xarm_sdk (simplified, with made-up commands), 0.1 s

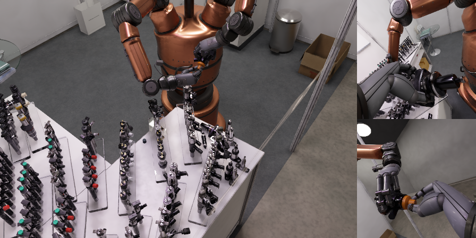R 477 -23 1099, -74 67 -6, 65 74 17, 3, tips 11 29 104, 13 51 105, 6 38 53, -9 36 47. L 425 11 1126, -32 -5 -95, -3 100 -4, 58, tips 17 -1 105, 20 -77 106, 5 -67 105, -8 -36 47. Camera 1441 -177 1884, -66 4 -75, 10 99 -3
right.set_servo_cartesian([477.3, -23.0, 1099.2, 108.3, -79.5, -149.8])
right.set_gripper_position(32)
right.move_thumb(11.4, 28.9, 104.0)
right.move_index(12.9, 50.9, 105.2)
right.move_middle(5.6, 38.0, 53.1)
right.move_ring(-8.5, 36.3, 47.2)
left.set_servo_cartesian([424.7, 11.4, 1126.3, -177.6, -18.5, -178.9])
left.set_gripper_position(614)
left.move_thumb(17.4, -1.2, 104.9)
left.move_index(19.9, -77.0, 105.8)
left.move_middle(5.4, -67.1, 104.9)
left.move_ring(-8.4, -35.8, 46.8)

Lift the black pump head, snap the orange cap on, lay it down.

right.set_servo_cartesian([470.4, -17.7, 1102.0, 106.6, -79.3, -147.5])
right.set_gripper_position(0)
right.move_thumb(15.0, 44.7, 98.2)
right.move_index(16.0, 33.6, 98.3)
right.move_middle(5.6, 38.1, 53.0)
right.move_ring(-8.5, 36.4, 47.1)
left.set_servo_cartesian([430.1, 9.5, 1126.1, -176.9, -17.6, -180.1])
left.set_gripper_position(458)
left.move_thumb(14.0, -45.4, 95.9)
left.move_index(18.8, -56.1, 104.7)
left.move_middle(4.3, -49.1, 99.1)
left.move_ring(-8.4, -35.3, 47.1)
